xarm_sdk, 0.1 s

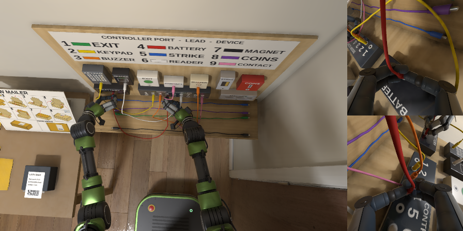R 729 38 120, 69 72 -5, -35 40 85, 0, tips 0 -5 125, 12 4 128, -12 14 131. L 729 283 116, 72 -60 -36, 37 76 -53, 0, tips 0 5 125, 12 -2 127, -12 -14 131. Base. Camera 394 -37 1268, 22 3 -98, 5 -100 -2
right.set_servo_cartesian([728.5, 38.0, 119.9, 93.7, 31.7, 138.1])
right.set_gripper_position(0)
right.move_thumb(0.0, -5.0, 125.3)
right.move_index(11.5, 4.0, 128.0)
right.move_middle(-11.5, 14.0, 131.5)
left.set_servo_cartesian([729.1, 283.3, 116.2, -123.9, 50.2, -157.3])
left.set_gripper_position(0)
left.move_thumb(0.0, 5.5, 125.2)
left.move_index(11.5, -2.5, 126.7)
left.move_middle(-11.5, -13.6, 131.0)
base.move(0.0, 0.0, 0.0)

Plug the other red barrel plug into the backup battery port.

right.set_servo_cartesian([731.8, 37.8, 119.6, 93.3, 31.4, 137.9])
right.move_thumb(0.0, 0.2, 121.6)
right.move_index(11.5, 0.9, 125.7)
right.move_middle(-11.5, 0.7, 125.0)
left.set_servo_cartesian([732.3, 283.1, 115.7, -124.0, 50.1, -157.3])
left.move_thumb(0.0, 0.0, 121.7)
left.move_index(11.5, -2.1, 125.7)
left.move_middle(-11.5, 0.4, 124.6)
base.move(-0.3, 0.0, 0.0)
